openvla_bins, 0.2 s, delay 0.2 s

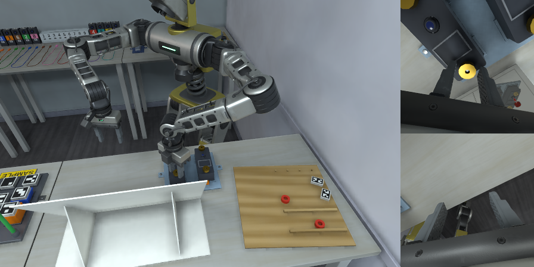R -343 21 1000, 2 77 63, -99 -6 11, 68. L -86 136 941, 2 77 63, 75 40 -52, 35. Base. Camera 772, -2 -77 -63

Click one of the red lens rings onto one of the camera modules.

128 128 128 128 128 128 157 139 123 119 127 110 113 90 128 128 128
